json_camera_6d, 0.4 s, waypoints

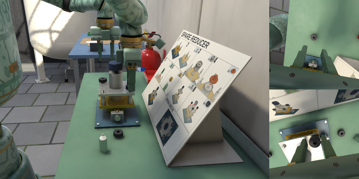R -11 -14 680, -1 93 38, 11 38 -92, 35. L -115 -130 883, -1 92 38, 99 -5 15, 35. Base. Camera 1225, 2 -92 -38
{"right": {"position": [-0.011, -0.014, 0.680], "rotation": [0.994, -0.028, 0.106, 0.109, 0.378, -0.919], "gripper": 0.035}, "left": {"position": [-0.115, -0.130, 0.883], "rotation": [-0.162, -0.380, 0.911, 0.987, -0.049, 0.155], "gripper": 0.035}, "base": [0.000, 0.000, 0.000]}

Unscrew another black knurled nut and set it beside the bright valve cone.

{"right": {"position": [-0.011, -0.015, 0.680], "rotation": [0.852, 0.211, -0.478, -0.523, 0.314, -0.793], "gripper": 0.035}, "left": {"position": [-0.116, -0.130, 0.883], "rotation": [-0.162, -0.380, 0.911, 0.987, -0.049, 0.155], "gripper": 0.035}, "base": [0.000, 0.000, 0.000]}
